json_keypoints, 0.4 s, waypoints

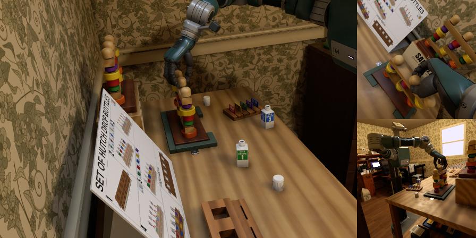R 587 -107 181, -1 0 -100, 93 37 -2, 24, tips 15 27 124, 24 67 125, 7 66 125, -10 43 56, -22 42 51. Base. Camera 712 920 572, -9 -89 -45, -98 15 -10
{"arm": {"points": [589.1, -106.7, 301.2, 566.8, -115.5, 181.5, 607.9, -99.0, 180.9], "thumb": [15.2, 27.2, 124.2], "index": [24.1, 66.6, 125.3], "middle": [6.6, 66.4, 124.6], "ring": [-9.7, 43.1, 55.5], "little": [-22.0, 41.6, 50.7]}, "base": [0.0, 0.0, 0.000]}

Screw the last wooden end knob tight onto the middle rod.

{"arm": {"points": [588.9, -109.3, 302.6, 574.6, -101.2, 182.8, 601.7, -112.5, 182.4], "thumb": [17.8, 45.5, 118.5], "index": [22.5, 57.2, 122.5], "middle": [6.1, 57.9, 121.5], "ring": [-9.9, 42.5, 55.6], "little": [-21.6, 41.6, 50.6]}, "base": [-0.1, -0.1, 0.000]}
